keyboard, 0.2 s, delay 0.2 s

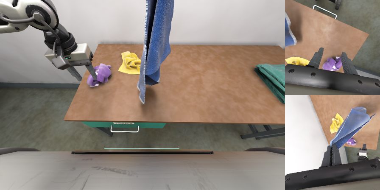R 41 -52 309, -13 82 56, -7 55 -83, 3. L -225 286 266, 0 100 0, -99 0 -13, 51. Base. Head 0 58. Camera 1339, 0 85 53, 100 0 0

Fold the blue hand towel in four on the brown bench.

R> r10 i1 e6 j5 x2
